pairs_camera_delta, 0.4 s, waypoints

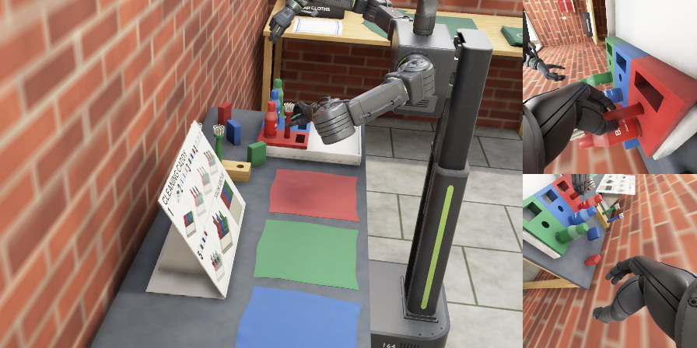R 56 -520 2353, -42 67 61, -46 42 -78, 50, tips 12 8 104, 20 70 106, 6 71 105, -8 34 55, -18 32 50. L 94 -169 2080, -82 40 40, -13 55 -83, 15, tips 10 -32 105, 18 -59 106, 3 -59 106, -10 -73 102, -23 -75 92. Base. Camera 996, 4 -87 -50

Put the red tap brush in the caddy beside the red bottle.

R: position x=-1 y=+0 z=+0 grip=+1 thumb thumb_x=+0 thumb_y=-1 thumb_z=+0 index index_x=+0 index_y=+0 index_z=+0 middle middle_x=+0 middle_y=+1 middle_z=+1 ring ring_x=+0 ring_y=+0 ring_z=+0 little little_x=+0 little_y=+0 little_z=+0 | L: position x=+0 y=+0 z=+1 rotation rx=+0.2 ry=-0.7 rz=-0.4 grip=+7 thumb thumb_x=+0 thumb_y=+4 thumb_z=+0 index index_x=+0 index_y=-4 index_z=+0 middle middle_x=+0 middle_y=-4 middle_z=+0 ring ring_x=+0 ring_y=-3 ring_z=+0 little little_x=+0 little_y=-4 little_z=-1 | base forward=+0 left=+0 turn_left=+0.0
